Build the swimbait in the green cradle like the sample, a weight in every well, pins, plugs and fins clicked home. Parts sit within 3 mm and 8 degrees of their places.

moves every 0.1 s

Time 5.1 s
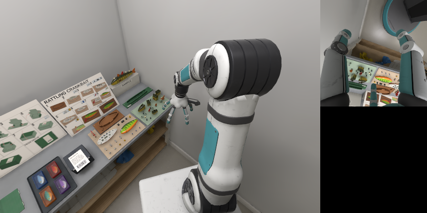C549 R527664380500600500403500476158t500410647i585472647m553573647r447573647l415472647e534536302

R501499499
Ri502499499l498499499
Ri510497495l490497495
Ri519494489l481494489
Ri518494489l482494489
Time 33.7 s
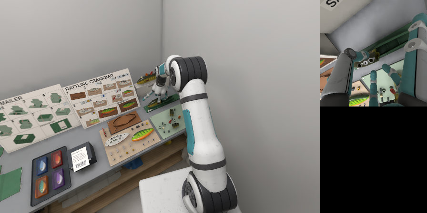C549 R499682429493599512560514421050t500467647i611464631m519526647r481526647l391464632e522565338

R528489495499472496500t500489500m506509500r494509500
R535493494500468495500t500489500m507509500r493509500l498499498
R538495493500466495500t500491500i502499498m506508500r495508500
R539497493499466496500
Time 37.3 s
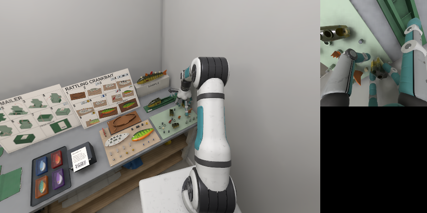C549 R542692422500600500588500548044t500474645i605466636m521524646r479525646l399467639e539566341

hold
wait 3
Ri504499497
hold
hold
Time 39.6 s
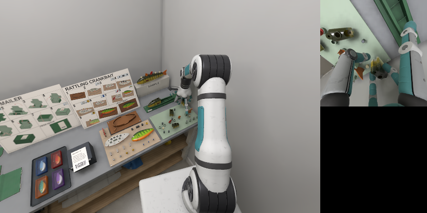C549 R540684421500600500588500548044t500474645i601467639m521523646r479525646l396466637e539563338

R474465483500501500500
R464469479
R458477475499501499500
R455485473
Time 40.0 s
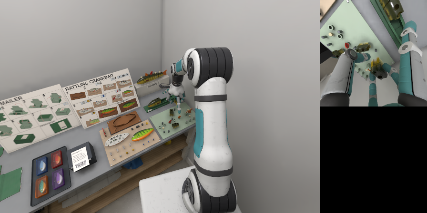C549 R523672411501600500588499547044t500474645i601467639m521523646r479525646l396466637e532553329

R454493473
R457504474500501500500
R462515477
R472526482
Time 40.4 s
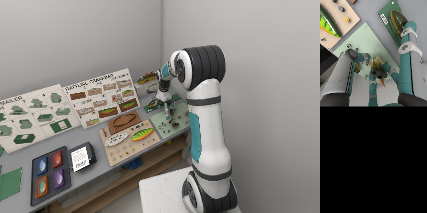C549 R505676401501600500589499546044t500474645i601467639m521523646r479525646l396466637e525549324

R482534488
R491532494
R497525497
R500516498500501501500
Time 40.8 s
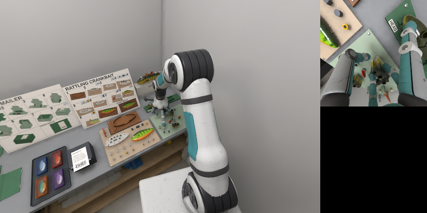C549 R501688399501600500589499546044t500474645i601467639m521523646r479525646l396466637e521554328

R501509499
R502504500
R501502500
R501501499
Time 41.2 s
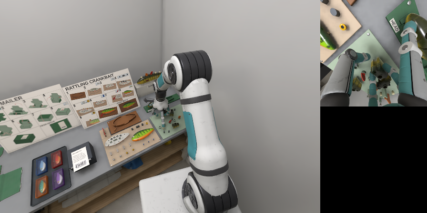C549 R501692399501600500589500545044t500474645i601467639m521523646r479525646l396466637e520556330

hold
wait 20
R500499499
R499499499i504499497m496499499
R499499498t500496501i507498495m498502500r502502500l498500498
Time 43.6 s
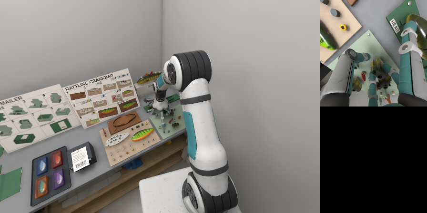C549 R501692399501600500589500545044t500474645i601467639m521523646r479525646l396466637e520556330

R499499498t500488501m502508500r499507500l496499496
R499499498t500484501i509497492m505511500r496510500l492498493
Ri507498493m505510500r496509500l491497492
R500499499m504507500
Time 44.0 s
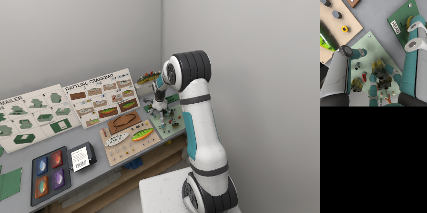C549 R500692398501600500589500545066t500459646i610464632m525533646r476533646l392465634e520556330

Ri503499497m501503500l494498494
Rl496499496
hold
hold
R501489499
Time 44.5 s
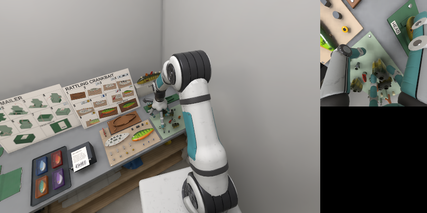C549 R500691398501600500589500545072t500457646i613463629m526536646r474536647l390465632e520556330

R502479499
R503479500500499500500
R504486501500497500500t500501500m500499500r501499500
R505492503500489500500t500504500m498496500r503496500
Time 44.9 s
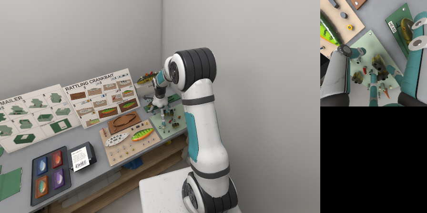C549 R501684399501600500587499549071t500457646i613463629m526535646r474535646l390465632e521552326

R506495503500481500500t500508500m495493500r505493500
R506496502500474500500t500510500m494492500r506491500
R506496502500468500500t500504499i499500501m498497499r502497499l497499497
R507497503500466501500t500517493i497501503m491487494r510487494l499499499
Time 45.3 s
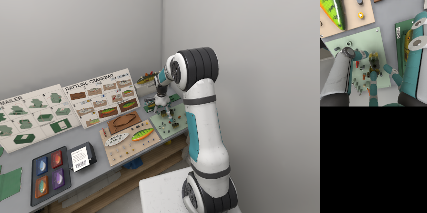C549 R503682400501600500559500581052t500467646i612463629m521528646r480528646l390465632e522552326

R507498503500466501500t500501500i500500501m499499500r501499500l497499497
R506498502500465500500t500499502m499499502r500500502
R505498502500465500500t500503500i499500501m498497500r502497500l498499498
R505497502500466500500t500521489i497501503m488484491r512484491l501500500
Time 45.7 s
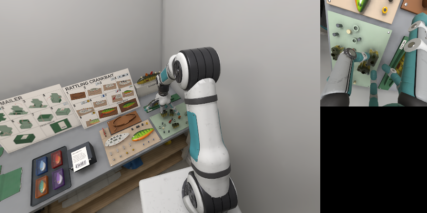C549 R505682401500600500510500599038t500474644i611464631m517523645r484522645l390464632e523552326

R505498502500466500500t500498501i501500499m500501501r500500501l497499497
R505499502500467500500r495506504
R504499501500469500500i503499497r493509505l497499498
R503499500500476500500t500495502m503504502l496499496
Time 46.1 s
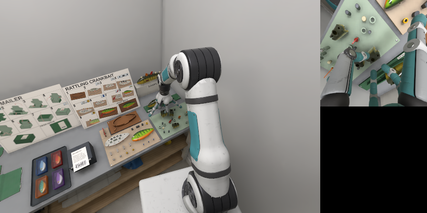C549 R507682402500600500463500593044t500470646i611464631m517524646r482524647l390464632e524552327

R502500500500483500500r499502500
R502500500500491500500
hold
R501499499
hold
R501500499
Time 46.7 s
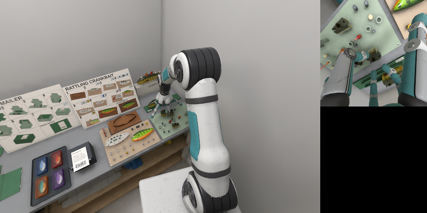C549 R507682403500600500453500588046t500469646i611464631m518525647r482525647l387464629e524552327

R501506499
R501512499500502501500
R501515500
R501515500
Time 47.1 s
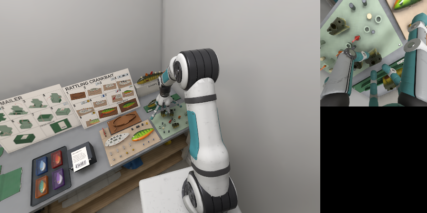C549 R507687403500600500454500589046t500469646i611464631m518525647r482525647l387464629e524555329

R501514499
R501511499
R501507499
R501503500
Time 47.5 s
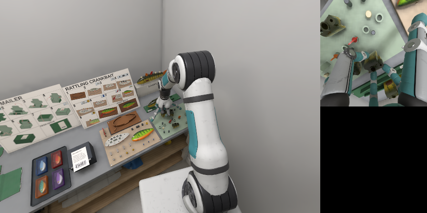C549 R507692402500600500454500589046t500469646i611464631m518525647r482525647l387464629e523557332

hold
R501499499
Rt500501500m499498500r501499500
Rt500505500m497495500r503496500
hold
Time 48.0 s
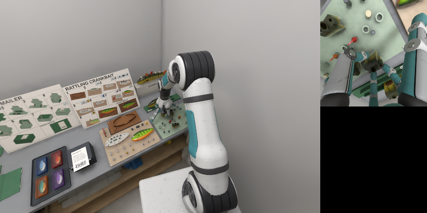C549 R507692403499600500454500589043t500471646i611464631m517524647r483524647l387464629e523557332

Rt500505500m497495500r503496500
Rt500505500m497495500r503496500
Rt500505500m497495500r503496500
Rt500501500m498497500r503496500
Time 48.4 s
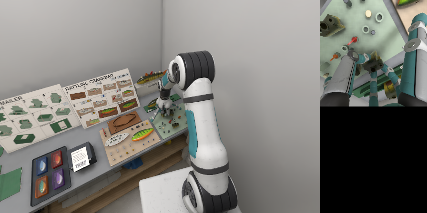C549 R507692403499600500454500589032t500476647i611464631m514519647r486520647l387464629e523557332

Rt500499500m499500499r503495500
Rt500506497i501500499m496495497r502497498l501500501
Rt500512495i498501502m494492495r504494496l504501504
Rt500516492i495502504m493489494r505492494l506502505
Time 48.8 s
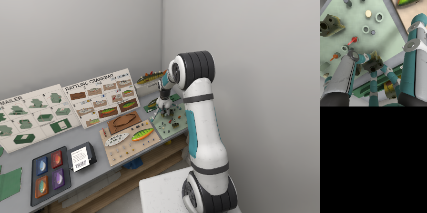C549 R507692403499600500454500589028t500477647i610464632m512518647r488518647l388464630e523557332

Rt500514493i493502506m494489495r505491495l506502505
Ri494502505m495489495l506502505
Ri494502505l506502505
Rl506502504
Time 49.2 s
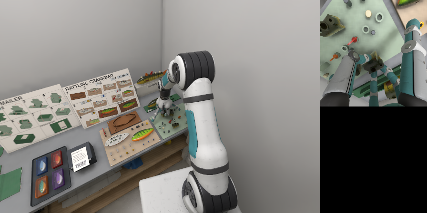C549 R507692403499600500454500589027t500478646i603467638m511518647r488518646l396466636e523557332

R501497499m496488494r504491495l506502504
R501486500i498500501l506502504
R501472501l507502504
R501458504499500500500l507502504
